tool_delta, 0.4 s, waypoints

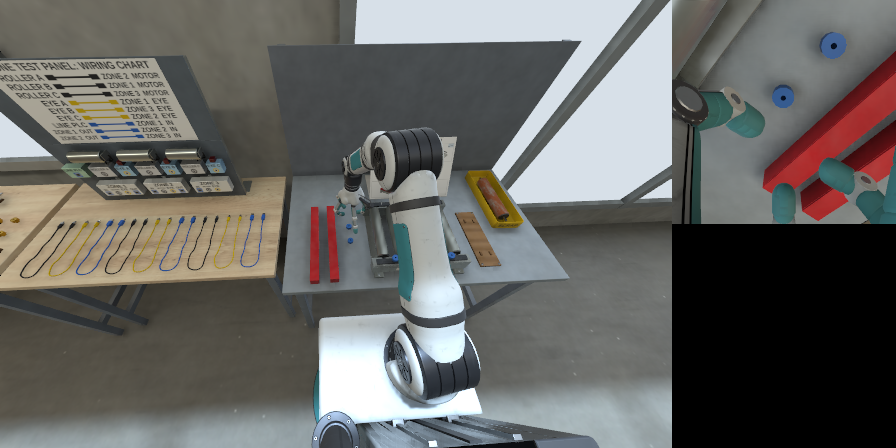R 62 758 636, 0 100 0, -99 0 15, 52, tips 0 -34 136, 110 -36 131, 20 27 136, -20 27 136, -110 -36 132. Base. Camera 886, 0 80 60, 100 0 0

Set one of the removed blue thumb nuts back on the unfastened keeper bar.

R500500500500500500606t500445510i476508515m532545510r468544510l524508515 B500500500
